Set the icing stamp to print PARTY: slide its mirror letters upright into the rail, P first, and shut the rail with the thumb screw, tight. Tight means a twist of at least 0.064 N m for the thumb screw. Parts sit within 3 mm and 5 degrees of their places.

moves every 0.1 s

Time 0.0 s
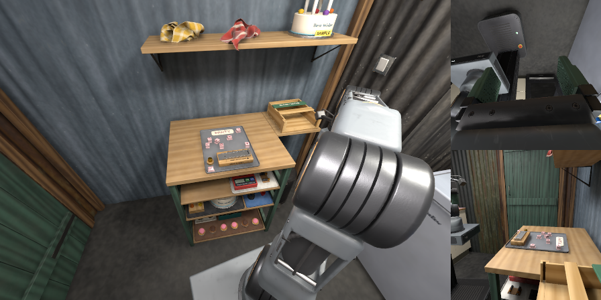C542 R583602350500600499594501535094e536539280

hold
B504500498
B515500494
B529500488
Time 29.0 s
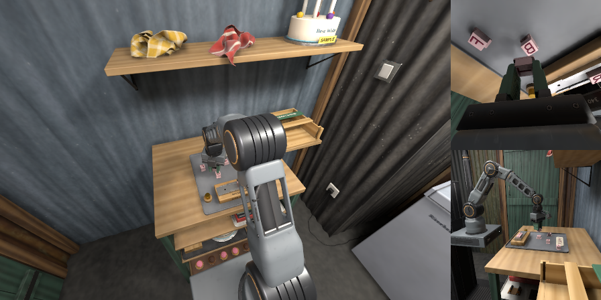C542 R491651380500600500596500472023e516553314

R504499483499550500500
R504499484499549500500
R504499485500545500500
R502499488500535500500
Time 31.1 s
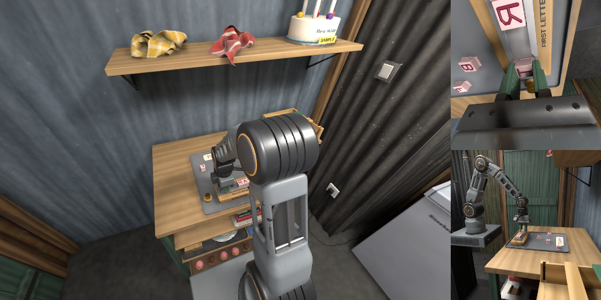C542 R502655359500600500533500406023e521545302

R527501509
R520501507
R513501505
R506501503
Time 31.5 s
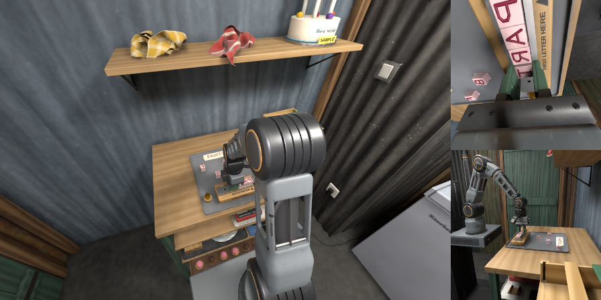C542 R511655362500600500533500406023e524545303

R502501501
hold
hold
R500500500
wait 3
R500500500500500500510
R500500500500500500506
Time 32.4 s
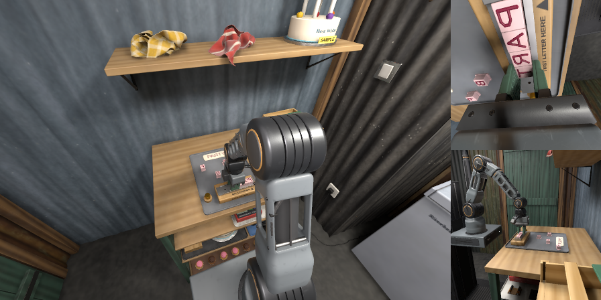C542 R511655362500600500533500406023e524545303

hold
hold
R500496501500499500506
R500485504500498500500
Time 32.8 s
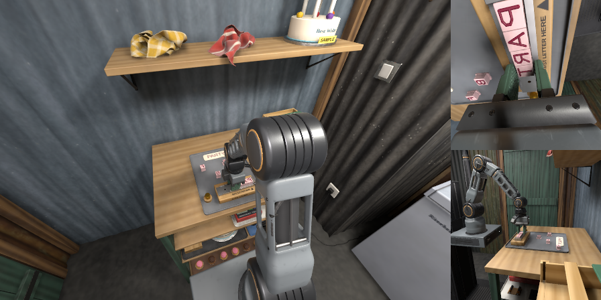C542 R511654362500600500534500406029e524545302

R501480512500491500500
R501488527500478500500
R501498541500468500500
R501501546500464500500
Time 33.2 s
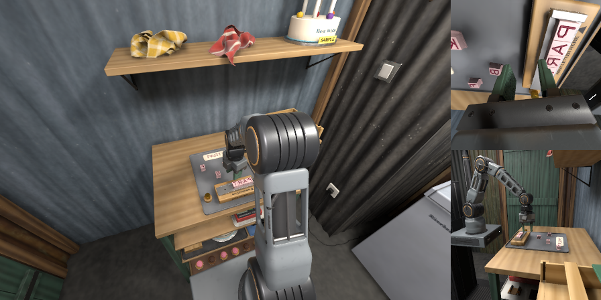C542 R511649376500600500565500424038e524547307

R501501546500464500500
R501501546501463499500
R502501546501463499500
R502500545500463500500
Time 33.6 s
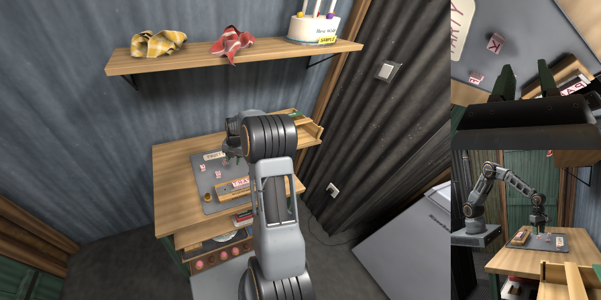C542 R512650396500600499596500471038e523557321

R501500546500463500500
R501501546501463500500
R501501546501464500500
R501502544501466500500
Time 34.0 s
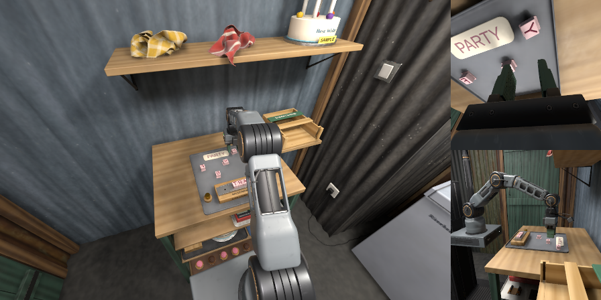C542 R512650416500600499597500525038e523571335

R501506539501471500500
R500513528501483500500
R500514516501494500500
R500508507
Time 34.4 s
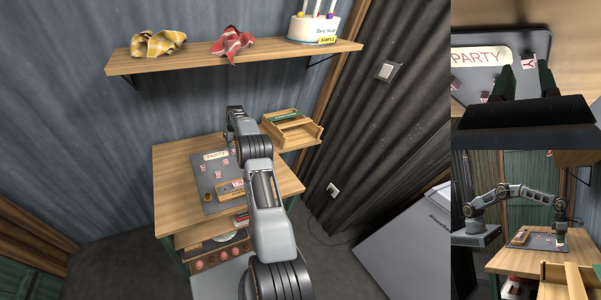C542 R513655427500600500589500546038e523587344

hold
hold
hold
hold
R500508501
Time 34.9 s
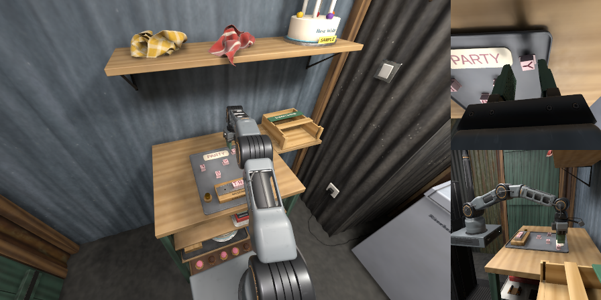C542 R513655427500600500589500545038e523587344

R501516502
R501518502
R501515501500500500473
R500509500
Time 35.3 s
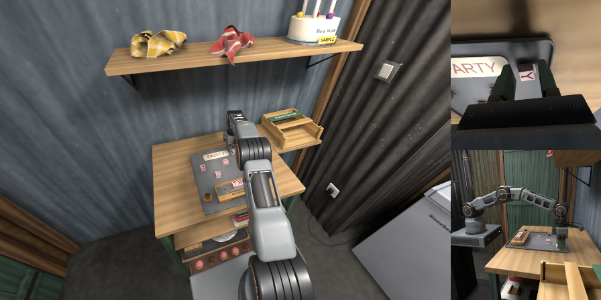C542 R513662427500600500589500545038e523591346

R500504500
hold
hold
hold
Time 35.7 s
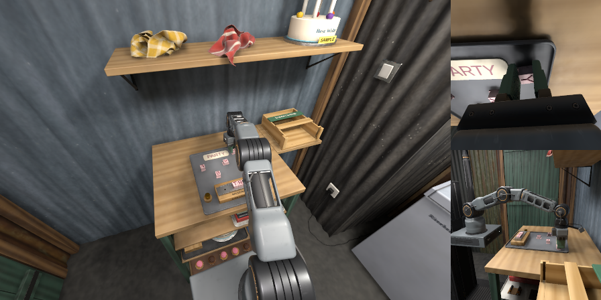C542 R513663428500600500589500545023e523591346

hold
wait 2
R500487500
R499475498500498500500
R495472486500490500500
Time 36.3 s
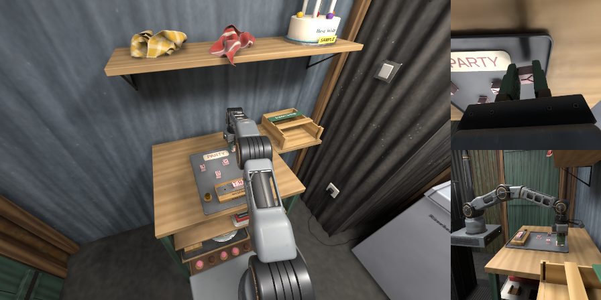C542 R512656427500600500588500548023e523589345

R489477472500482500500
R485486462500475500500
R483495456500471499500
R483499454499470499500
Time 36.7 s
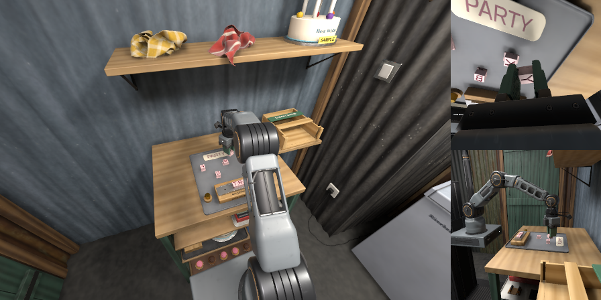C542 R507651412500600501567499574023e520570334

R482499453499469500500
R482499454499469500500
R483499454499469500500
R483499454500469500500
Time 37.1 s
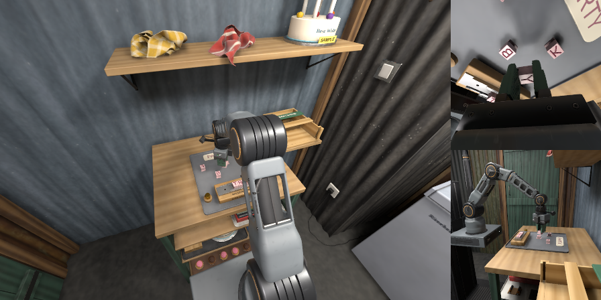C542 R499651392500600500525500597023e518557321

R483499454500469500500
R483499456499470499500
R484500459499473500500
R488500468499479500500
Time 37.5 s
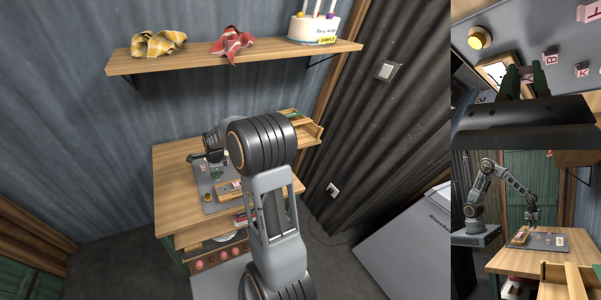C542 R491650370500600500477500597023e517549309

R492499479500486500500
R496500490500493500500
R499500497
hold
hold
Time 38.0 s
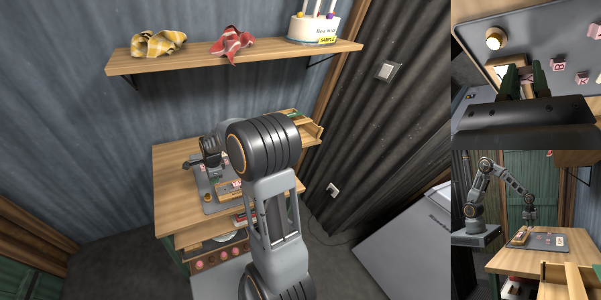C542 R490650366500600500467500594023e517547305

R503502488
R507504477
R507506475
R507510480
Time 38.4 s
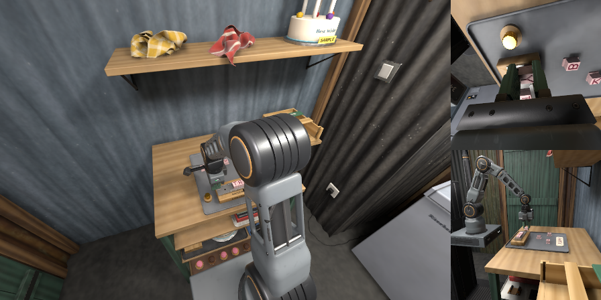C542 R492651360500600500468500595023e518545301

R508511491
R509507500
R512504504
R516504506
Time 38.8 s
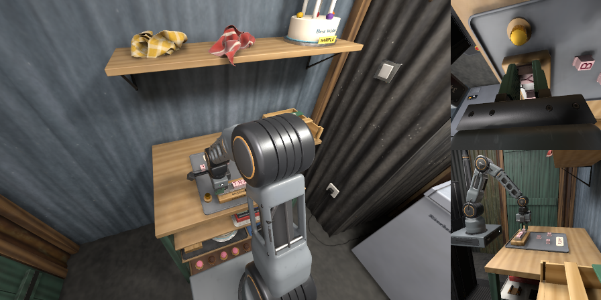C542 R496654357500600500468500595023e520545301

R521504507
R524503508
R519502507
R513502504
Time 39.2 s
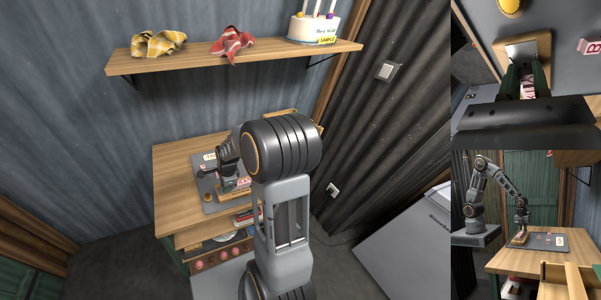C542 R504655360500600500468500595023e522545302

R506502502
R502501501
hold
hold
R500500500
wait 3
R500500500500500500510
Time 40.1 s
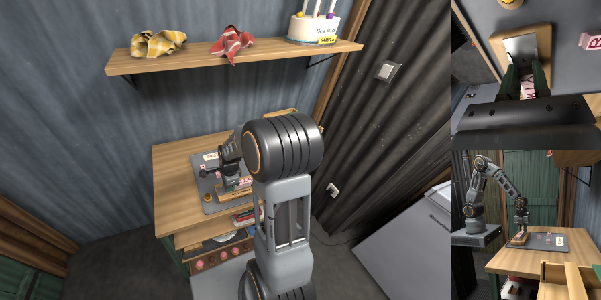C542 R506655360500600500468500595023e523545302

R500500500500500500506
hold
hold
R499496500500499500500
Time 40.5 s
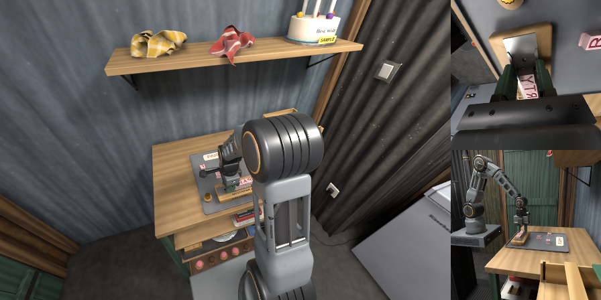C542 R506655360500600500467500595030e523545302

R497486499500498500500
R490481496500492500505
R474489489500480500500
R460499483500472500500
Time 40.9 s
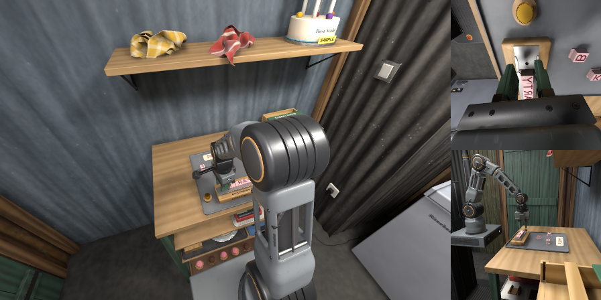C542 R498649357500600500448500586032e522544297

R456503481500470500500
R461505483500474500500
R471509487500484500500
R481510492500492500500
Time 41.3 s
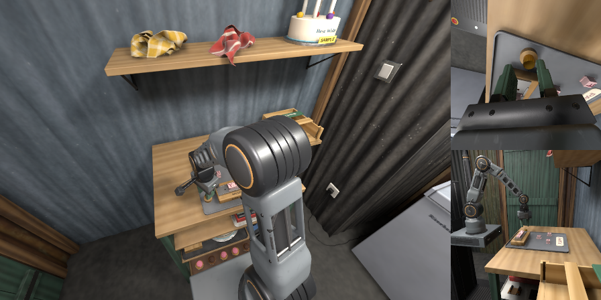C542 R484652350500600500425500566034e516544297

R492506497
hold
hold
hold
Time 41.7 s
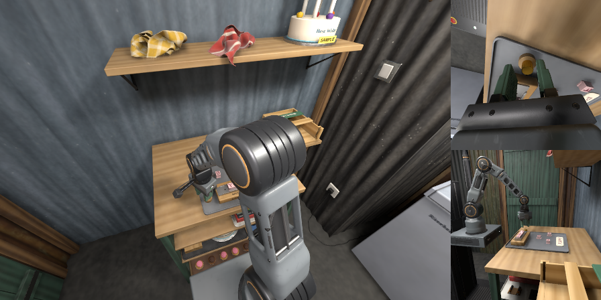C542 R482653350500600500423500564034e515545297

R500507500
R501515500
R501516501
R500513500500500500477
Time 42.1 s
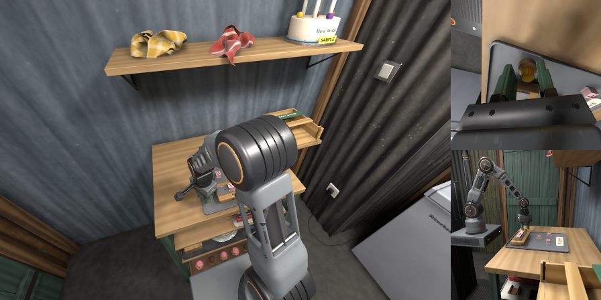C542 R482659350500600500423500564034e513546300

R500508500
R500504500
hold
hold
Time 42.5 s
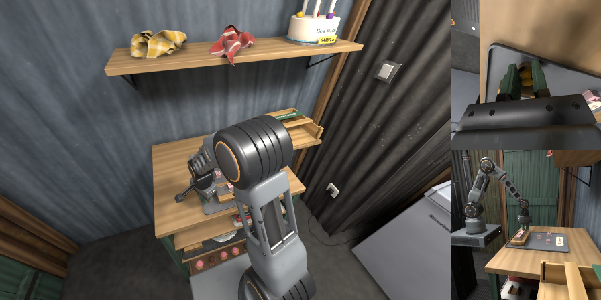C542 R482660350500600500423500564021e512547302

hold
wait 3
R500491500
R501481500
R505472502
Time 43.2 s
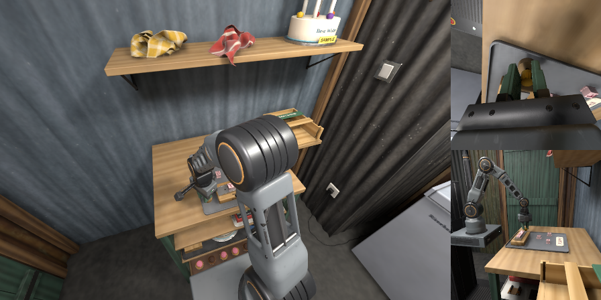C542 R482656350500600500423500564021e514546299

R512469504
R526479509
R538492513
R537499513
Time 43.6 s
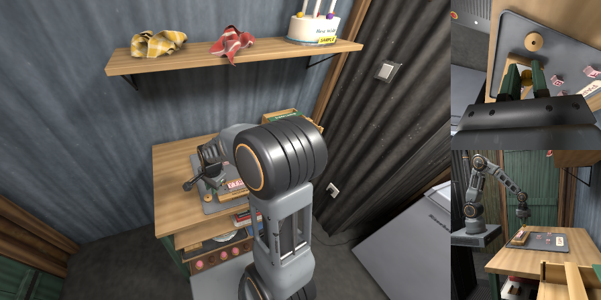C542 R490648353500600500423500564021e521543295

R528500510
R514500505
hold
R500500500
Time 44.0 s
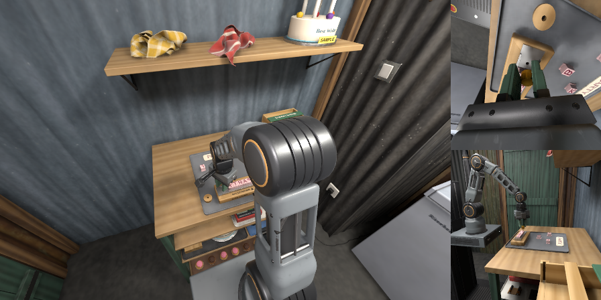C542 R500647356500600500423500564021e523543295

hold
R500502500
R500509500
R500515501
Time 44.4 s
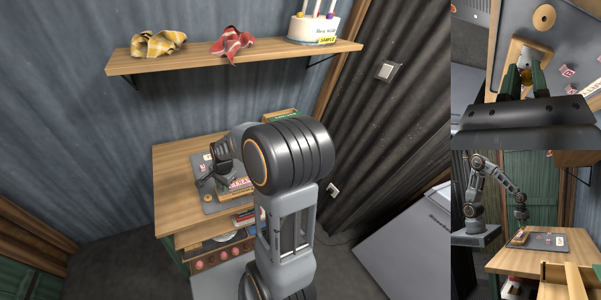C542 R500648356500600500423500564021e522543296

R501513501
R501507500
R500504499
R499504500
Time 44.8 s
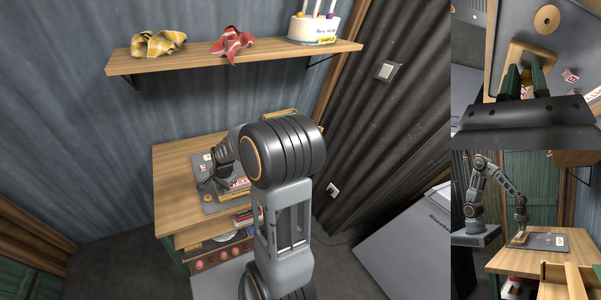C542 R500653356500600500423500564021e521544299

hold
hold
hold
R499500501500514500500
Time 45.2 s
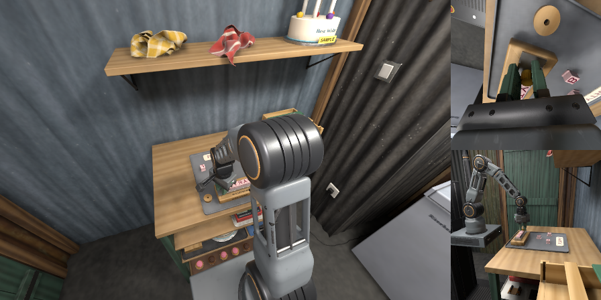C542 R500654356500600500423500564021e521544299

R497500502500528500500
R497500503499536500500
R497500504500540501500
R498500505500542501500
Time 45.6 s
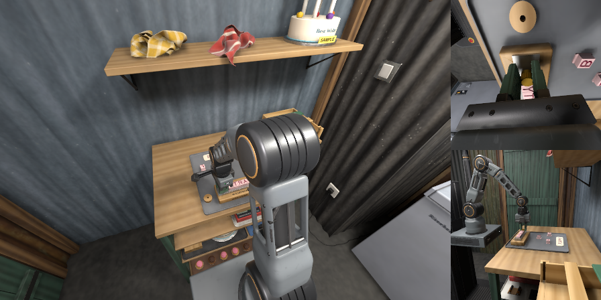C542 R499654357500600500465500594021e521545300

R498500505500541501500
R499500505500536501500
R499500504500527501510
R499500502500514500506
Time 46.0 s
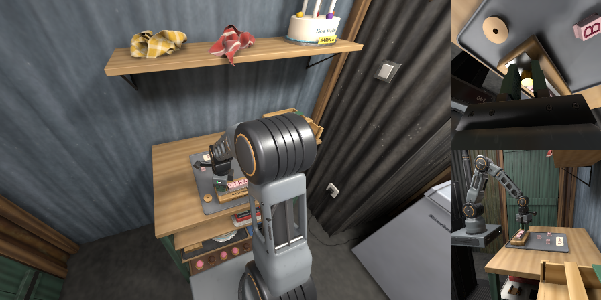C542 R499654359500600500517500599021e520545302

R499500501500505500500
hold
hold
R501496500
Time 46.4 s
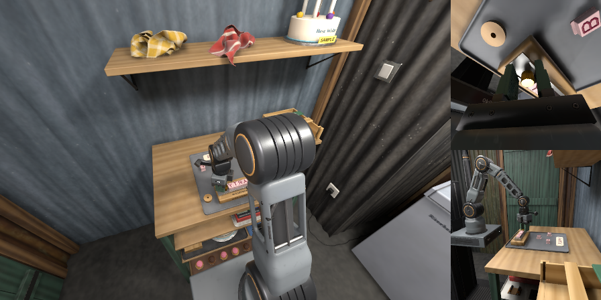C542 R498654360500600500521500598029e520546302

R500492500500498500500
R500491499500494500500
R500492498500486500500
R504496498500469500500
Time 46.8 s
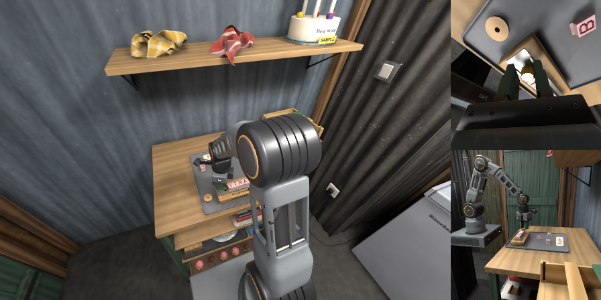C542 R498651359500600500514500599027e521544299

R507499499500453500485
R509500500500446500500
R508500499500445500500
R505500499501445500500
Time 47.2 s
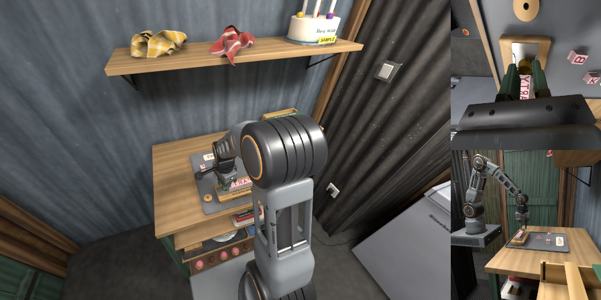C542 R501650359500600500447500585022e522544299

R502500500501445499500
R500501500500445499500
R499502500500447500500
R500502500500459500500
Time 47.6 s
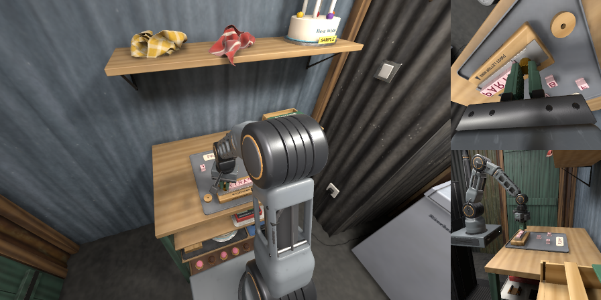C542 R502650359500600500402500518012e522544299

R501502500500474500500
R500503500500487500500
R500503500
hold
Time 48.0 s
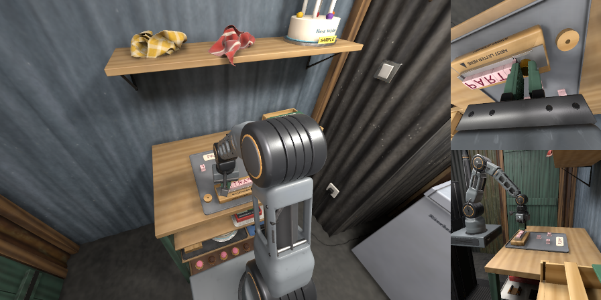C542 R502651359500600500401500483012e522544299

hold
R500503500500525500500
R500503500500549500500
R500503500500557500500
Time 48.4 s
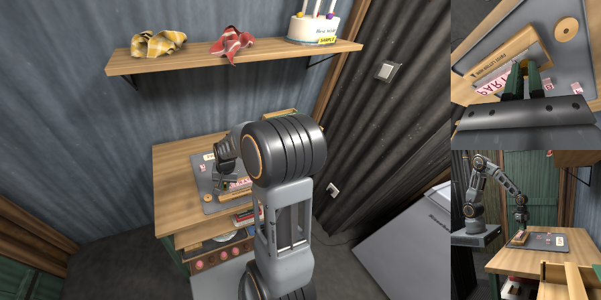C542 R502651359500600500402500519012e522544299

R500503500500558501500
R500503500500558501500
R500503500500559500500
R499503500499559500500
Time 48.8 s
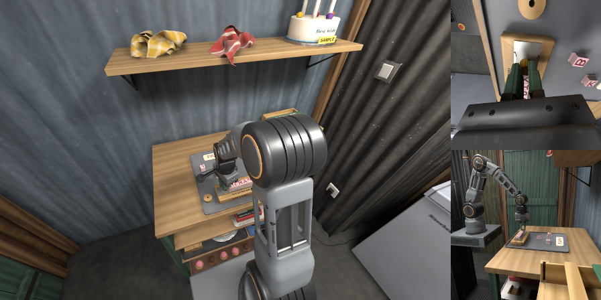C542 R502651359500600500451500587012e522544299

R499503500500558501500
R500503500500558501500
R500503500500558501500
R499503501500558500500
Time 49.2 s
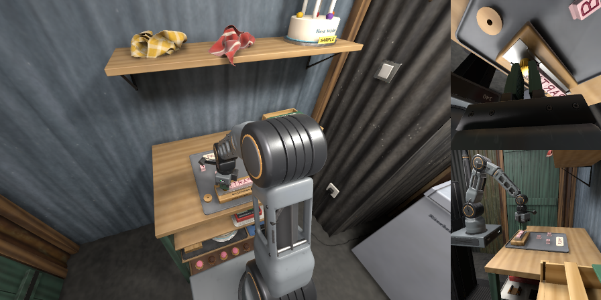C542 R502651359500600500534500594012e522544299

R499503501500558500500
R499503501500558501500
R500503501500558501500
R500503501500558500500
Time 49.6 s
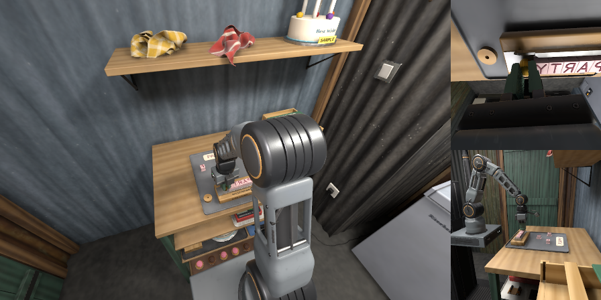C542 R502651359500600500594500535012e522544299

R500503500500559500500
R500503500500559501500
R500503500500558501500
R500503500500558501500
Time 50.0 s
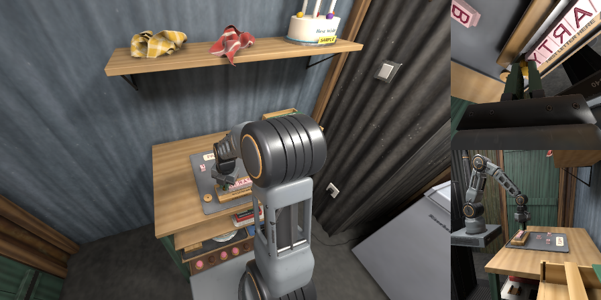C542 R502651359500600500587500451012e522544299

R500503500500558500500
R500503500500559500500
R499503500500558501500
R499503500500558501500
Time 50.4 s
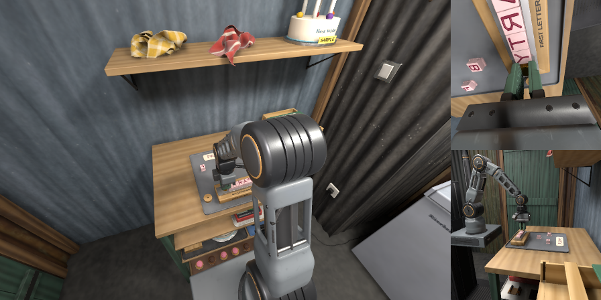C542 R502651359500600500529500404012e522544299

R499503500500558501500
R499503500500558501500
R500503501500558500500
R500503501500552500500
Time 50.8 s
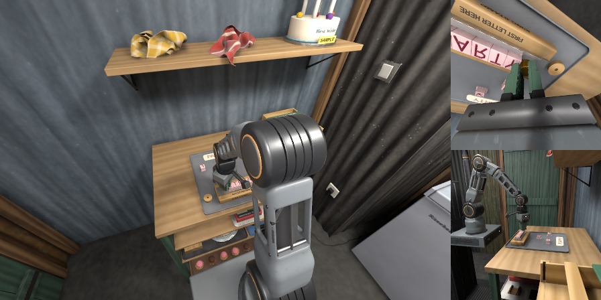C542 R502651359500600500438500422012e522544300

R500503501500543501500
R500503501500525500500
R500503500500509500500
hold
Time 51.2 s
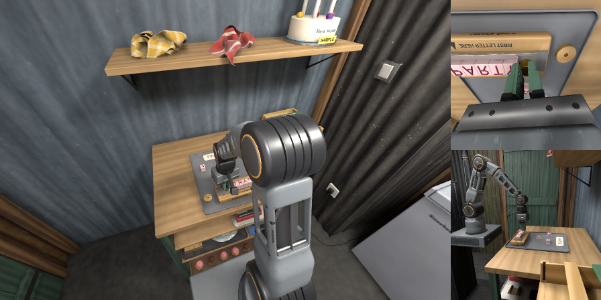C542 R502651359500600500412500452012e522544299

hold
R500501500500498500500
R500499500500492500500
R500498500500473500500
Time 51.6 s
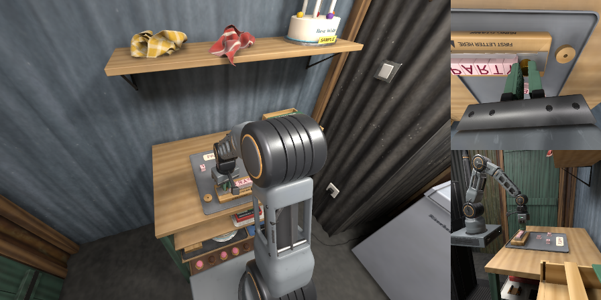C542 R502651359500600500414500449012e522544299

R500498500501454500500
R499500500501445499500
R500500500500443499500
R500500501500444500500
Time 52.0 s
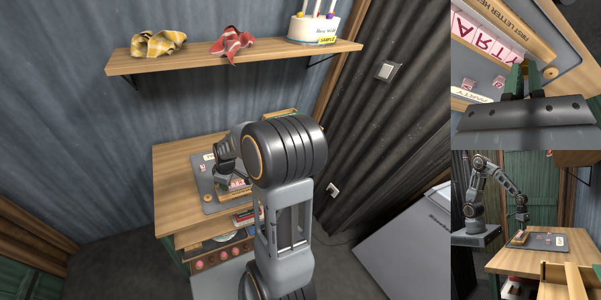C542 R502651359500600500476500403012e522544299

R500500501500444500500
R500500500500443499500
R500500500500443499500
R500500500500444500500
